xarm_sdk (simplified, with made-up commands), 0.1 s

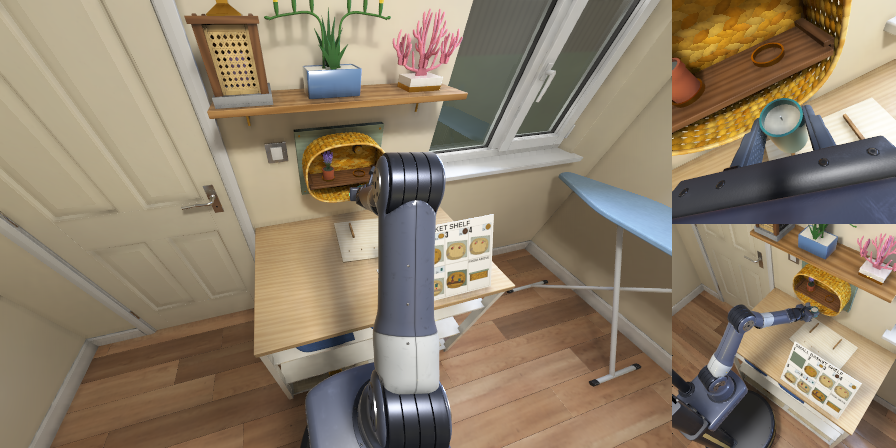R 729 -160 289, 84 -23 -49, -26 -97 2, 45. Base. Head -14 43. Camera 22 132 810, 71 -18 -68, -25 -97 0
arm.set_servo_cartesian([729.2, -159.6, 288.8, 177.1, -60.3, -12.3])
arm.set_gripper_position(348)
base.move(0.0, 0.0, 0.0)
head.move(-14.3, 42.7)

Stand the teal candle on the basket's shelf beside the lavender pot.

arm.set_servo_cartesian([739.2, -166.5, 311.7, 178.0, -60.7, -11.8])
arm.set_gripper_position(307)
head.move(-14.5, 42.7)
